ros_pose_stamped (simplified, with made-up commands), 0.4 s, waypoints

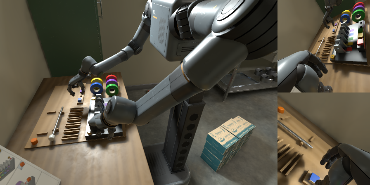R 577 -189 87, -1 0 -100, 100 -7 -1, 38, tips 16 19 123, 26 74 125, 6 74 124, -13 40 67. L 418 279 182, 0 0 -100, -66 75 0, 32, tips 17 -22 123, 26 -71 125, 6 -72 125, -13 -41 67. Base. Camera 394 718 673, -20 -80 -56, -97 23 2
right_pose: {position: {x: 0.5769, y: -0.1891, z: 0.0866}, orientation: {x: -0.730, y: -0.684, z: 0.004, w: 0.002}}
right_gripper: {position: 0.0383}
right_thumb: {thumb_x: 0.0164, thumb_y: 0.0193, thumb_z: 0.1234}
right_index: {index_x: 0.0260, index_y: 0.0742, index_z: 0.1246}
right_middle: {middle_x: 0.0056, middle_y: 0.0740, middle_z: 0.1240}
right_ring: {ring_x: -0.0131, ring_y: 0.0404, ring_z: 0.0667}
left_pose: {position: {x: 0.4182, y: 0.2793, z: 0.1820}, orientation: {x: 0.353, y: -0.936, z: 0.001, w: 0.000}}
left_gripper: {position: 0.0323}
left_thumb: {thumb_x: 0.0172, thumb_y: -0.0224, thumb_z: 0.1234}
left_index: {index_x: 0.0257, index_y: -0.0709, index_z: 0.1248}
left_middle: {middle_x: 0.0056, middle_y: -0.0715, middle_z: 0.1249}
left_ring: {ring_x: -0.0131, ring_y: -0.0406, ring_z: 0.0667}
base: {forward: 0.0000, left: 0.0000, turn_left: 0.000}

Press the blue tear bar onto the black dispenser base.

right_pose: {position: {x: 0.5760, y: -0.1889, z: 0.0593}, orientation: {x: -0.729, y: -0.684, z: 0.002, w: 0.000}}
right_gripper: {position: 0.0388}
right_thumb: {thumb_x: 0.0163, thumb_y: 0.0194, thumb_z: 0.1234}
right_index: {index_x: 0.0263, index_y: 0.0743, index_z: 0.1247}
right_middle: {middle_x: 0.0056, middle_y: 0.0741, middle_z: 0.1240}
right_ring: {ring_x: -0.0132, ring_y: 0.0406, ring_z: 0.0661}
left_pose: {position: {x: 0.4176, y: 0.2796, z: 0.1820}, orientation: {x: 0.353, y: -0.936, z: 0.001, w: 0.000}}
left_gripper: {position: 0.0327}
left_thumb: {thumb_x: 0.0170, thumb_y: -0.0218, thumb_z: 0.1234}
left_index: {index_x: 0.0256, index_y: -0.0714, index_z: 0.1247}
left_ring: {ring_x: -0.0132, ring_y: -0.0406, ring_z: 0.0668}
base: {forward: 0.0001, left: 0.0000, turn_left: 0.000}
